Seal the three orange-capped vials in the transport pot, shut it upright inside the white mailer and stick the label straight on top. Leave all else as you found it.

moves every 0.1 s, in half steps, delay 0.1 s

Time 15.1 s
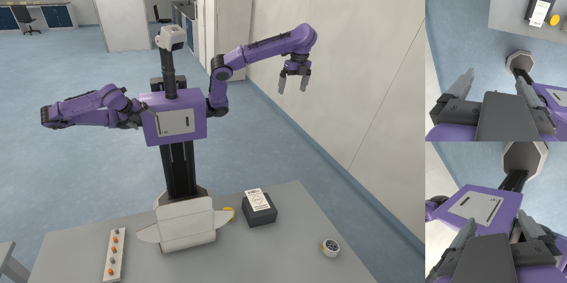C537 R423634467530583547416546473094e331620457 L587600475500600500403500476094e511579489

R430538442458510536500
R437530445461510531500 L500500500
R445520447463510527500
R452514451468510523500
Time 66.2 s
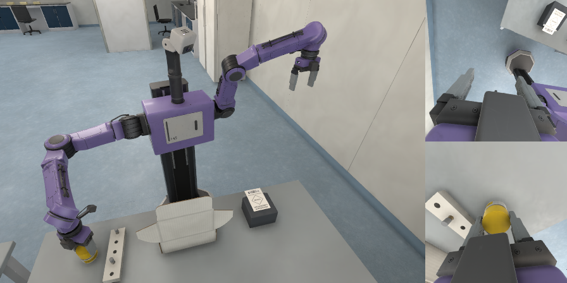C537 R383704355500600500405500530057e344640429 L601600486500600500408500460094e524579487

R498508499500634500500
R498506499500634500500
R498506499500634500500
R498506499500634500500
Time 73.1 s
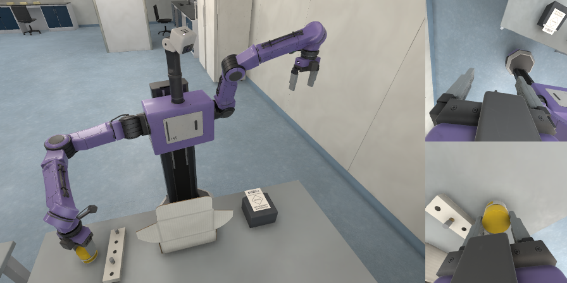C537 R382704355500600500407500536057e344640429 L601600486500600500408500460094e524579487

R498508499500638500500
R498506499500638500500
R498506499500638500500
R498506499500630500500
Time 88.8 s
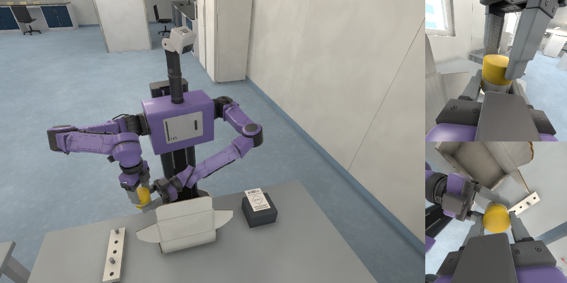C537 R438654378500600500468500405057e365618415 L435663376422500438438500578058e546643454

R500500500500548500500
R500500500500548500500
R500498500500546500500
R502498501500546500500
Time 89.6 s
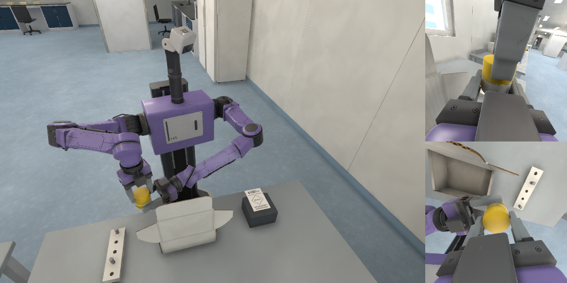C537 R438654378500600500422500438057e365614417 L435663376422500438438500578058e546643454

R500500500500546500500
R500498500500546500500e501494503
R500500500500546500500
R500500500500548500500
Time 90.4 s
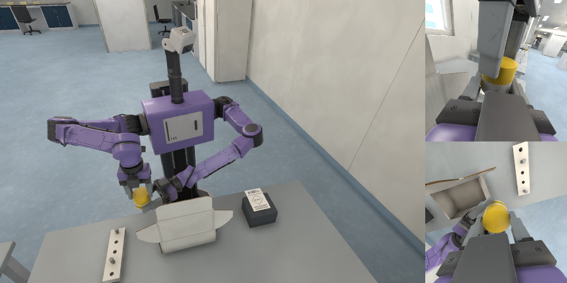C537 R438654378500600500400500490057e365610419 L435663376421500438438500579058e546643454

R500498500500548500500
R500500500500538500500
R500500500500498500500 L500500500500500500500
hold
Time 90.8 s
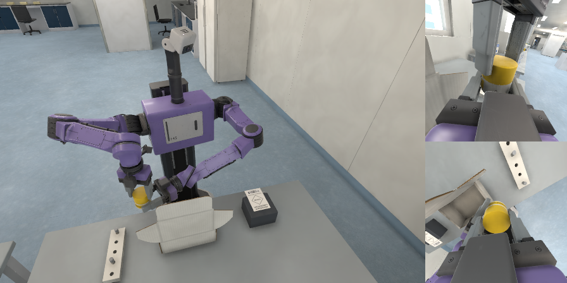C537 R438654378500600500401500516058e366608420 L435663376421500439439500579058e547644455

hold
hold
R501498503500496500500
hold
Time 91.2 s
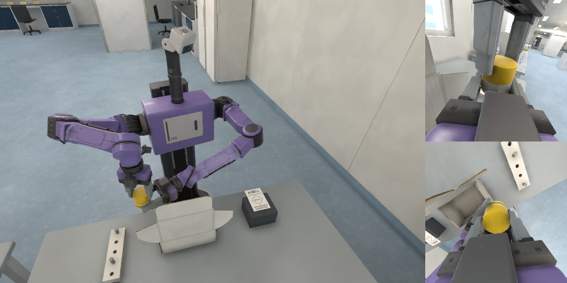C537 R438654378500600500401500511057e366609419 L435663376421500438438501579058e546643454

R501498503500504500500
R499500502500514500500
R500500500500516500500
hold
hold
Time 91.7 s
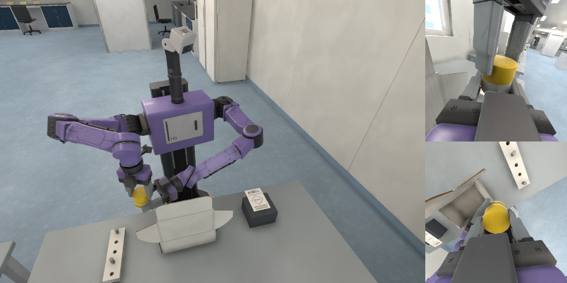C537 R438654379500600500401500515057e366608420 L435663376420500440440500580058e547645455

hold
R500500500500504500500
R500500500500506500500
R502500501500508500500
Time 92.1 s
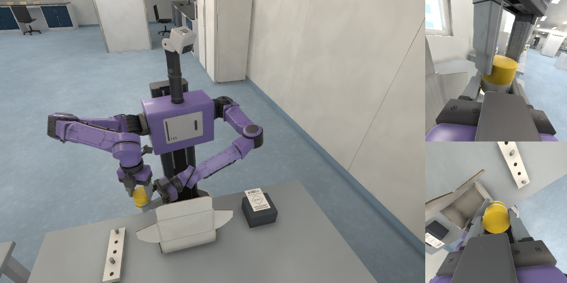C537 R438654378500600500401500517057e366608420 L435663376420500440440500580058e547645455

hold
hold
hold
L501500498500498500527
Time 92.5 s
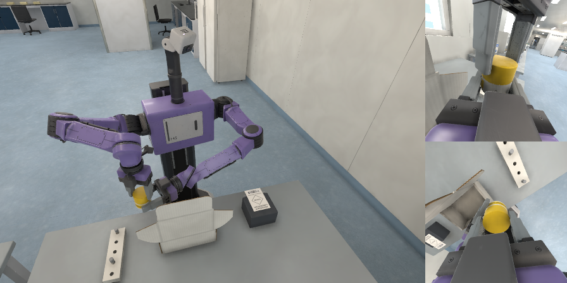C537 R438654379499600500402499519057e366608420 L435663376420500440440500580058e547645455

hold
L501500498
R500498500
L504500505
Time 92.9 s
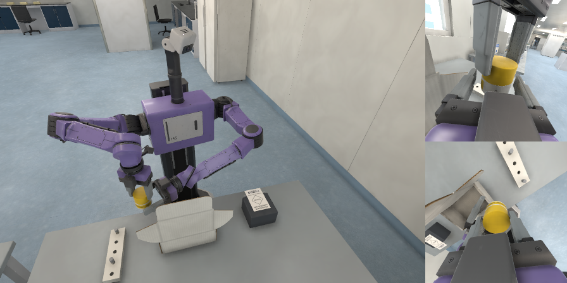C537 R438654379500600500402500520057e366607420 L435663376420500439439500580085e547644455

L530500524
R503502502499494497500 L560500544
R528522512501468487500 L586500560502498497497
R557546522502442478500e493546477 L598502562506498490500
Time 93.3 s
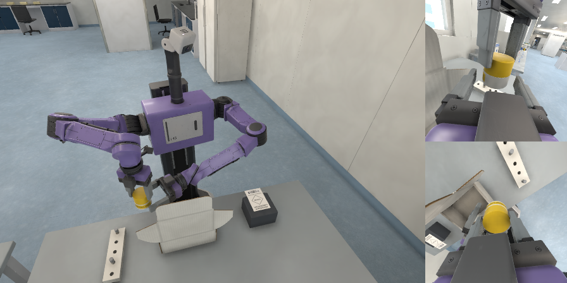C537 R438655378501600500402501518057e366608420 L441663380421500439439500579085e551643457

R587562518509438480500e529536459 L607508554519496472500
R600564508517448491500e574518446 L620514540531492455472
R612562499516456505500e610500444 L632516531540490444500
R614564500507456509500e622506446 L643516529544490445490
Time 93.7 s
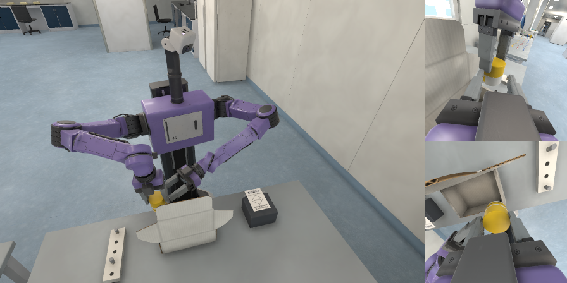C537 R453665381508599508402510485057e370613414 L460665389425521438437502577054e564627468

R613570501489448510500 L645512530545496452500
R602570504475442506500 L641510532542502460497e526444582
R570552504477454503500 L639510533541510473500e551506567
R536526502 L637508532540516484500e563542555
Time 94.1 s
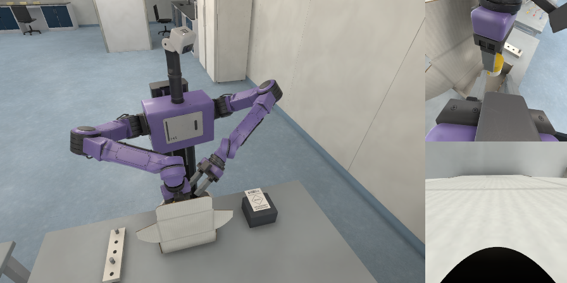C537 R472677381500600504411502455057e391614406 L484667395436555446436500577040e566604484

L636506529537520496500e561560545
L633504527532524505500e550560537
L634504525523522509500
L634504521514520508500
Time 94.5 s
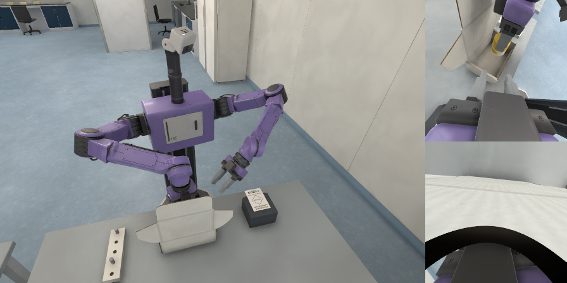C537 R474679381500600500414501449057e394615405 L507668400432566467445485582040e576613493

L636504517502514504500
L636504513494510499500
L637504508484506495500
L639506505479504492500
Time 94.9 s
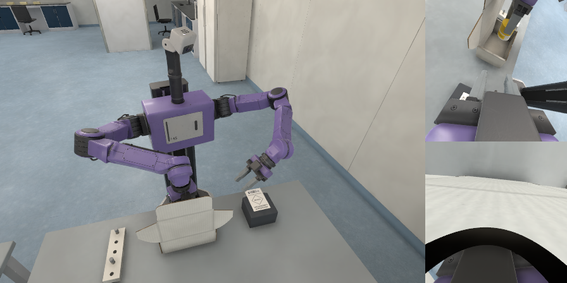C537 R474679381500600500414500449057e394615405 L531669402429565473452484586040e582620499

L639508505477502491500
L632506504477500491500
L591504503482500494500
L546502501
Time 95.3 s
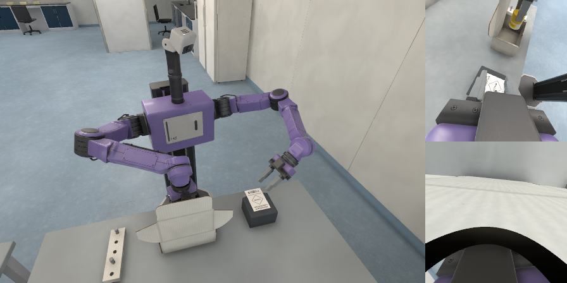C537 R474679381500600500414500449057e394615405 L555670403431563465453498588040e585624505

R500500500
hold
hold
hold
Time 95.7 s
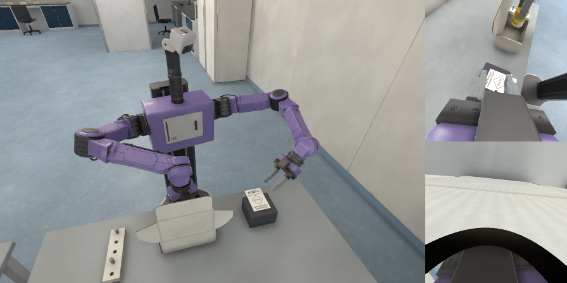C537 R474679381500600500414500449057e394615405 L558670403431563463453500588040e586625506

R500530496
R499562490
R496588491e505540484
R499592495e505544484
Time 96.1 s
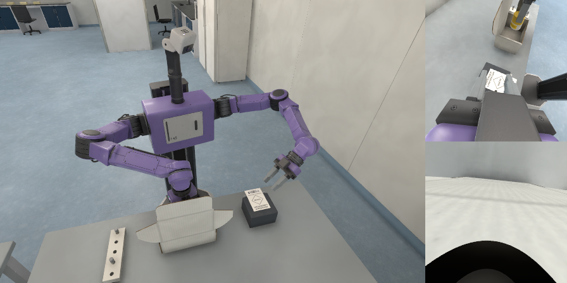C537 R474685380500600501414500449057e395617404 L558670403431563463453500588040e586625506

R498588499e504542486
R499580502e507540488
R499562502
R500542500
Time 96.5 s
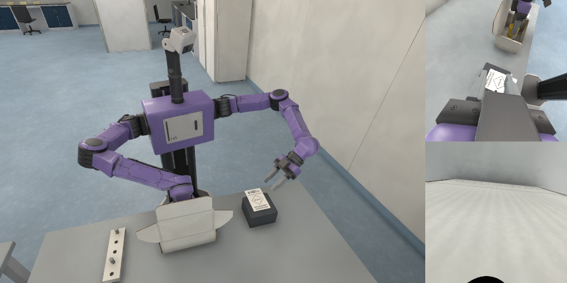C537 R474700380500600501414500449057e395624402 L558670403431563463453500588040e586625506

R500522500
hold
hold
hold
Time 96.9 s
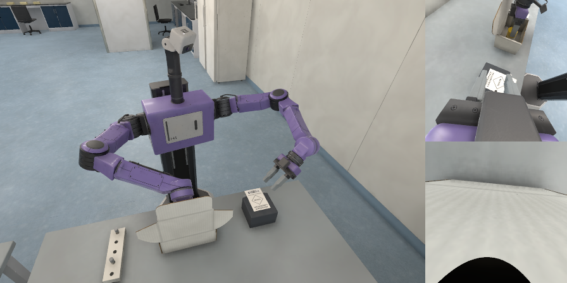C537 R474704380500600500414500449057e396627401 L558670403431563463453500588040e586625506

R501502498500500500500
hold
hold
hold
R500500500
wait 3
R500500500500500500521
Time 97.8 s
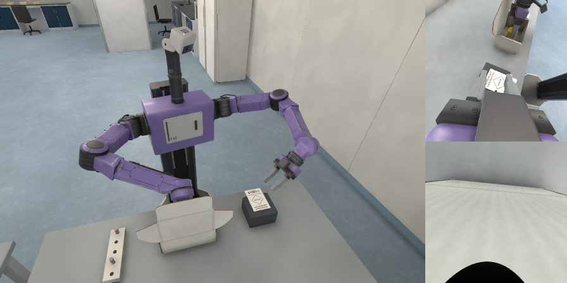C537 R474704380500600500414500449057e396627401 L558670403431563463453500588040e586625506

hold
hold
R500478500
R500444500
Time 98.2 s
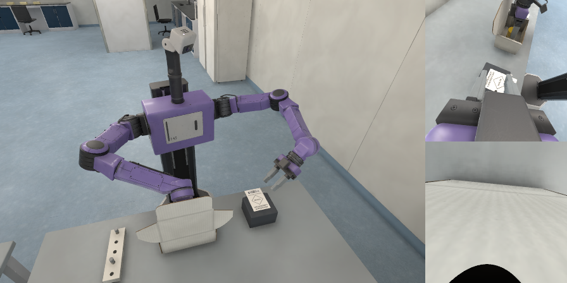C537 R474704380500600500414500449078e396627401 L558670403431563463453500588040e586625506

R499410502500498500500e490458513
R498394503500494500484e486456515
R494400506499480495500e473468514
R489420507496462486486e453488512
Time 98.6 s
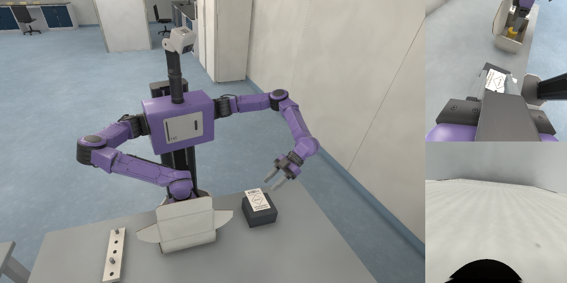C537 R474691380500600500414500448062e395621403 L558670403431563463453500588040e586625506

R484444511496444479500e437510509
R479458516495434476494e429524510
R480464518495430474500e428530511
R480468518494430475500e432532513
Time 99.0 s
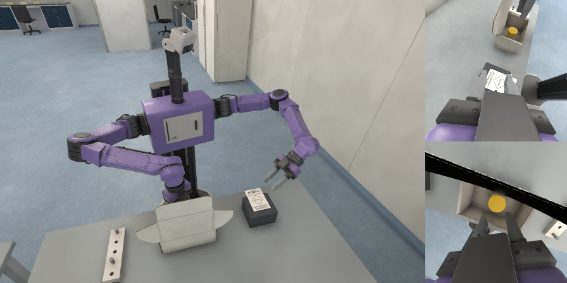C537 R472679382511599499433507426042e385621405 L558670403431563463453500588040e586625506

R480468518492430474500e438534515
R479468520494430475500
R478468522495428474500
R478466522495428474500
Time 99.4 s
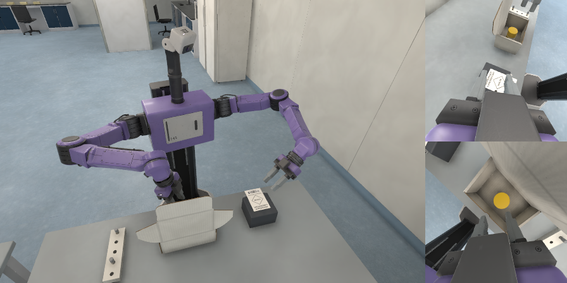C537 R469674384525597502466510407042e373626407 L558670403431563463453500588040e586625506

R478468522495428474500
R478466522493430473500
R477468524495428474500
R477466524493428473500e481522509
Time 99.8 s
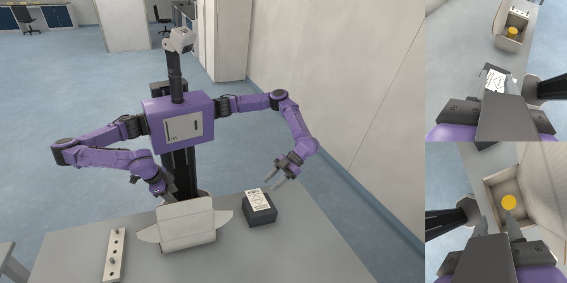C537 R464668389538591513515508401042e366630411 L558670403431563463453500588040e586625506

R482474519495444481500
R489484510497468489500
hold
hold
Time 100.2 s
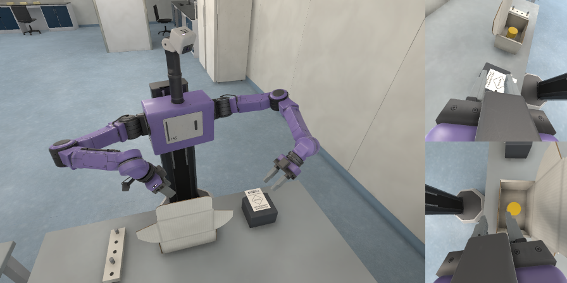C537 R461663392543587524549500413042e363633412 L558670403431563463453500588040e586625506

R500500500500500500500
hold
hold
B500500494
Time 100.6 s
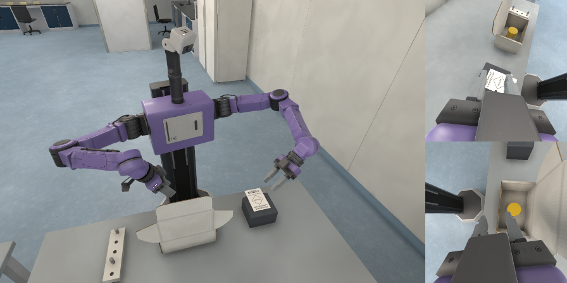C537 R461663392543587525550500413042e363633412 L558670403431563463453500588040e586625506

B500500481
B500500467
B500500465
R496500500 B500500477
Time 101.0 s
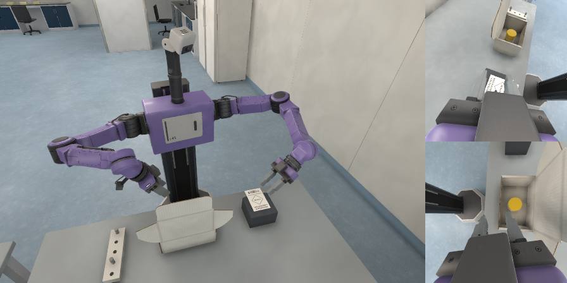C537 R454663392544587522545500411042e358633416 L551670397429563467458500591040e585625500

B497500485
B492500477
B485501459
L495496501 B481501447
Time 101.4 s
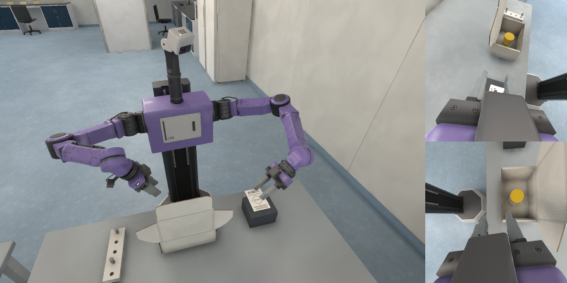C537 R448663393545587520540501408042e352633424 L545670393428563471463500593040e584625493

R490500501 B480501448
B485500460
B492500479
L510504499
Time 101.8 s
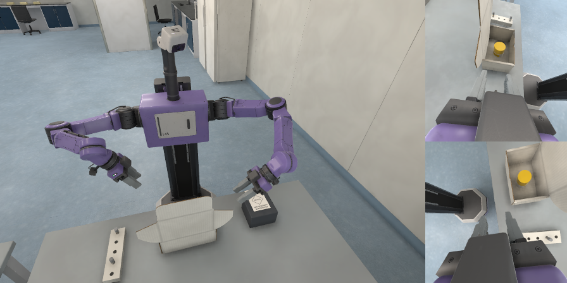C537 R427662403548587513526500403042e338633446 L523669389425563482477500597040e578625482

R508502495
hold
hold
hold
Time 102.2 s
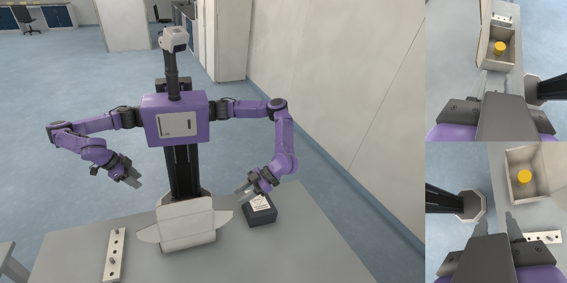C537 R428663403548587513526500403042e338633447 L525670389424563482477500597040e578625481

hold
hold
hold
hold
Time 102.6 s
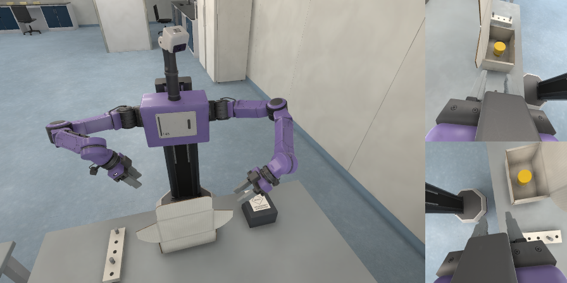C537 R428663403548587513526500403042e338633447 L525670389424563482477500597040e578625481

hold
L500500500
L502504497495502497500
L508510491487506490500
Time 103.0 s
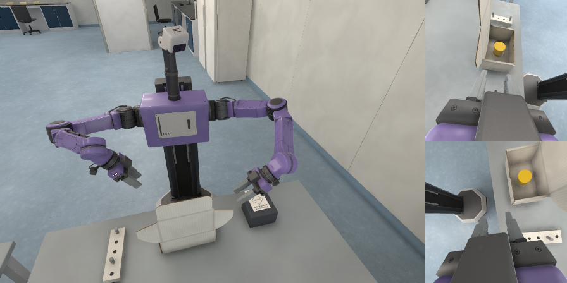C537 R428663403548587513526500403042e338633447 L524670389424563482477500597040e577625481

L514516485476512481500
L520524477464518470500
L526528467453524461500
L534532458443532450500e493486496
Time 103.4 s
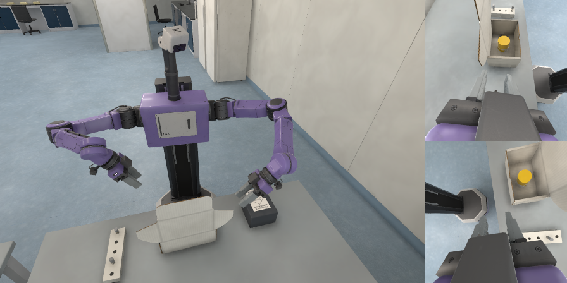C537 R428663403548587513526500403042e338633447 L527673386431569477486518597040e577625481

L542530448433540440500e491482495
L551526442425550430500e490480494
L555518435420562418500e490482494
L559506428416572406500e489482491
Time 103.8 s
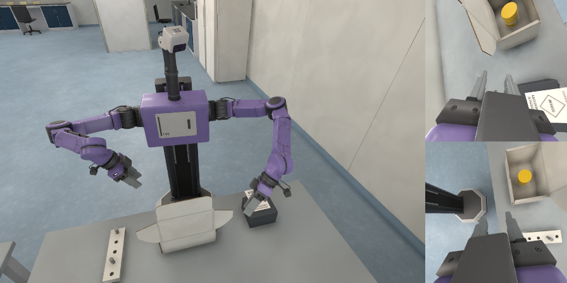C537 R428663403548587513526500403042e338633447 L534678377450578462523554581040e576623480

L556490421413582395500e489482491
L550472418412590385500e488478493
L541454418412598374500e486476492
L526438420413604363500e483472493
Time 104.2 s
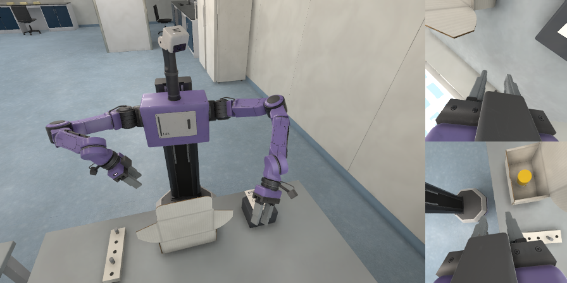C537 R428663403548587513526500403042e338633447 L544676363475576439586546523040e574620478

L509426426415608353500e482472492
L486416434416612344500e482474492
L465406442413614333500e480472491
L448400451409612328500e477470489
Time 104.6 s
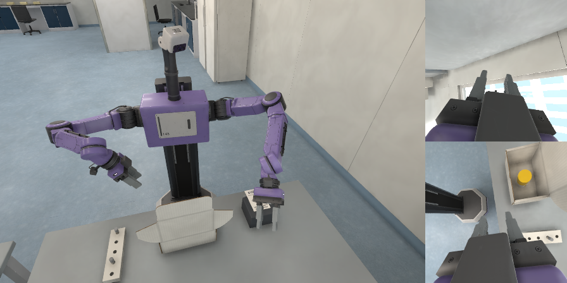C537 R428663403548587513526500403042e338633447 L545664350486553417580457459040e571615476

L437408461407606339500e475476483
L434428478414598359500e478486482
L439452497420592379500
L440480518429588391500
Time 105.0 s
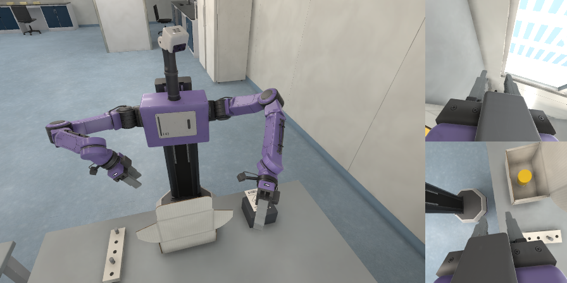C537 R428663403548587513526500403042e338633447 L534649344465525410481404481040e566611474

L443506538437586398500e487500483
L448526553444586406500e485500482
L458542563450584412500e485498482
L470554571457584419500e485500482
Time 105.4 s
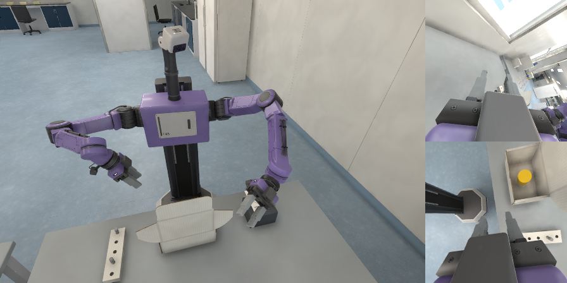C537 R428663403548587513526500403042e338633447 L524650351436524427433436538040e564611471

L484560574464580428500e486500485
L498564575471574434500
L507560571477568445500
L515556565482560452500
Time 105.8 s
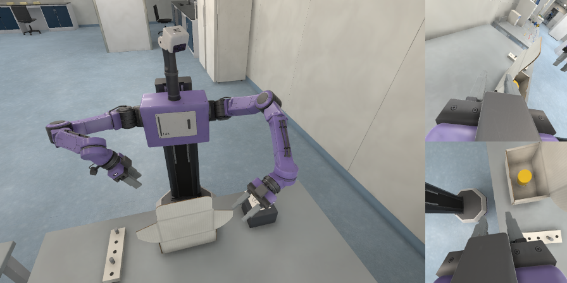C537 R428663403548587513526500403042e338633447 L522660364422543455443479579040e562611468

L519548558487554460500
L521538547491544467500
L520528537495534476500
L515520525497522485500
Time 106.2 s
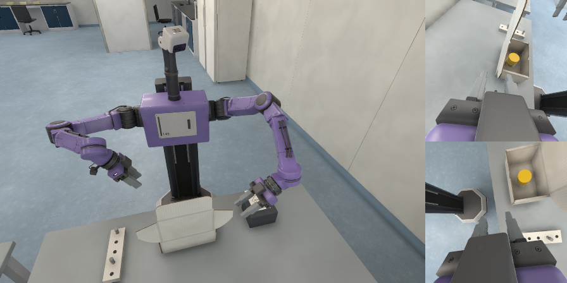C537 R428663403548587513526500403042e338633447 L526668373423559475468498595040e561611467

L508512514498512492500
L503504506
hold
hold
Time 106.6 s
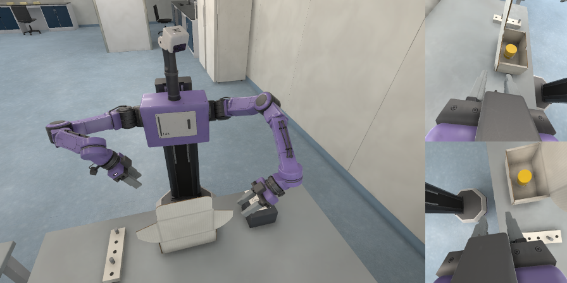C537 R428663403548587513526500403042e338633447 L527670376425563481475500597040e561611466

hold
R506500462
R512500421
R517500392
R520502384500502500500
